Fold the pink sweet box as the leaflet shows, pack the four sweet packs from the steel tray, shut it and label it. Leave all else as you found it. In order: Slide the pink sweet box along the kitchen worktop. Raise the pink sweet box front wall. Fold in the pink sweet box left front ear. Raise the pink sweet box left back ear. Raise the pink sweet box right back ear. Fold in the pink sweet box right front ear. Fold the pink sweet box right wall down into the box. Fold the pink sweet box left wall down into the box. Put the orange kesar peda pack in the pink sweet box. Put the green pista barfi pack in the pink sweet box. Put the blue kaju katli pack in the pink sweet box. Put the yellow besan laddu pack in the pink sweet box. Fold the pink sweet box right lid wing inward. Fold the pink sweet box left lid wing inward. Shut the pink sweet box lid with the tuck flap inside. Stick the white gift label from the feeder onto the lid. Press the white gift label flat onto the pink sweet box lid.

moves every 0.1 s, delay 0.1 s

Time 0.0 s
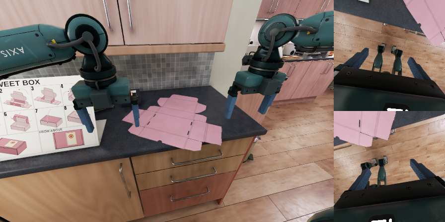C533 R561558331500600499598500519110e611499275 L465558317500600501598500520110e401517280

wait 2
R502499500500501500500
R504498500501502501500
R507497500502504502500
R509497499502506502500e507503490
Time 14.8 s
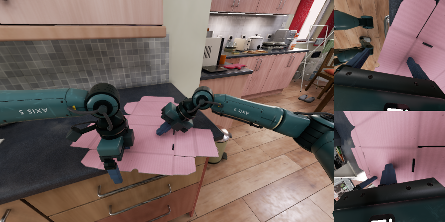C533 R492587340435575508576565504000e597556307 L467587309500600501493499600104e398527281

hold
L501507496
hold
R500507498 L501507497497501500500
R500510499 L499506501503503500500
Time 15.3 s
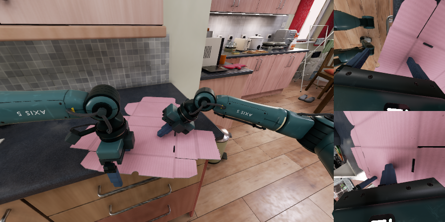C533 R493588339435575508576565504000e598556307 L467588308500600502494498600104e398527281

R501513500 L496506506509506500500
R501513500 L491504513507510500500
L487503518503512500500
L491504518507509499500
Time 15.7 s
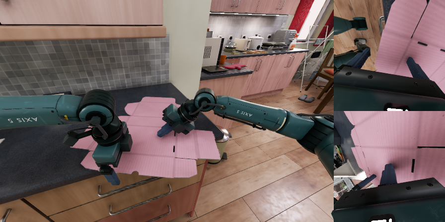C533 R493588339434575507575566505000e598556307 L464589313501599513508487599104e394528279

L497505513514504499500e492499493
L500499509517501498500
L501490507515500498500
L501482506509500499500
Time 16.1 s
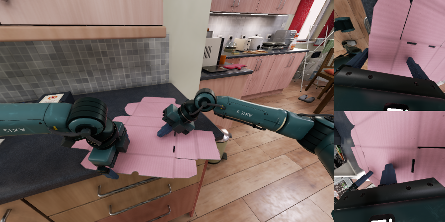C533 R493588339434575507575566505000e598556307 L463588316503594533510467594104e391527276

L501477507503500500495
L501476510497499500500
L502477512493499500496
L502481514489500501500
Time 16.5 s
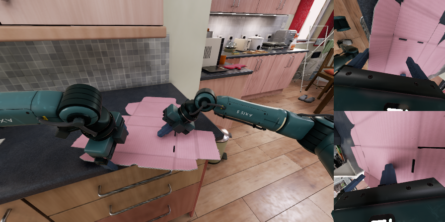C533 R493588340434575507575566505000e598556307 L464578319503596529510471595098e392523275

L502484516487500501495
L502488517485499501500
L503492517485500501493
L503495520489500501500
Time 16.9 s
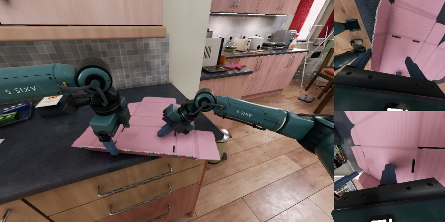C533 R493588340434575507575566505000e598556307 L464574326501600509510491599087e399522281

L503498522496500500488
L503502522
L503506521500500500485
L502510518
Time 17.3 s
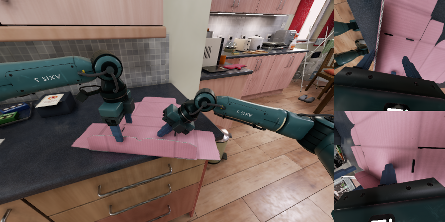C533 R493588340434575508575566505000e598556307 L465574334500600507510493599064e405523285

L502513515500500500485
L502515511
L501516508501499499491
L501518505e500504501
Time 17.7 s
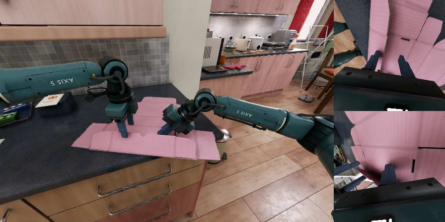C533 R493588340434575508575566505000e598556307 L465578337500600507510493599047e407525287

L501520505
L501523505
L501524505
L501523504
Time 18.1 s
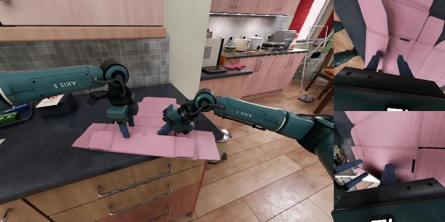C533 R493588340434575508575566505000e598557308 L465580339501600507509493599047e407526288

L500521503500500500505
L497512500
L493499494500500500515
L487492482497500501500
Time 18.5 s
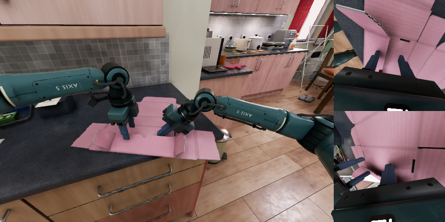C533 R493588339434575507575566505000e598556307 L464580337501600506509494599065e406526287

L482493471494500501500
L476498470495500501500
L469501475
L463503487499500500500
